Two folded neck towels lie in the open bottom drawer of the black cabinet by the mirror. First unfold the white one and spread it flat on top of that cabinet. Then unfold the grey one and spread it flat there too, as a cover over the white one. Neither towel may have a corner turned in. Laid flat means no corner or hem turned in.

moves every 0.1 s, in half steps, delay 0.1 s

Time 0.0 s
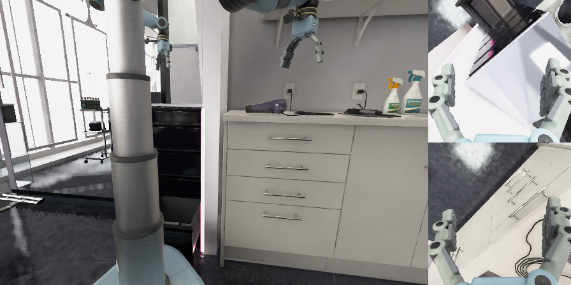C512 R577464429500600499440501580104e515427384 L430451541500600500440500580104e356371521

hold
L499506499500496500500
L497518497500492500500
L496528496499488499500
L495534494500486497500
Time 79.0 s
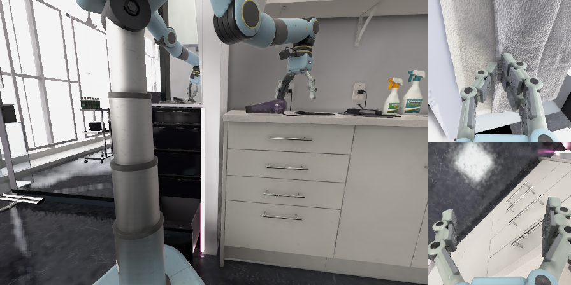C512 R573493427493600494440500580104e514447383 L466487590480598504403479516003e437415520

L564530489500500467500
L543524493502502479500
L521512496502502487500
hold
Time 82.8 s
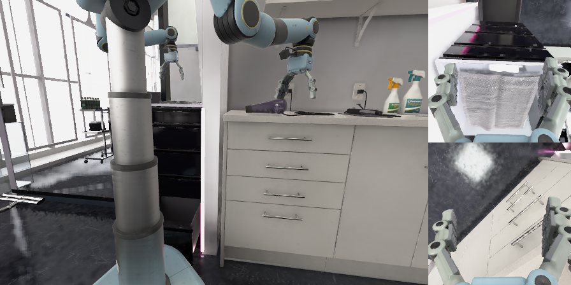C512 R573493427493600494440500580104e514447383 L442465534500600500401500513100e367423511

hold
hold
hold
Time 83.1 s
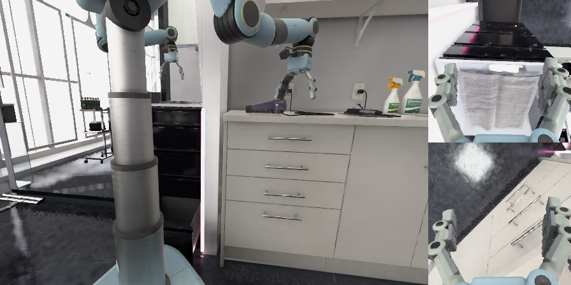C512 R573493427493600494440500580104e514447383 L442465534500600500401500513100e367423511

hold
hold
L499500499
done
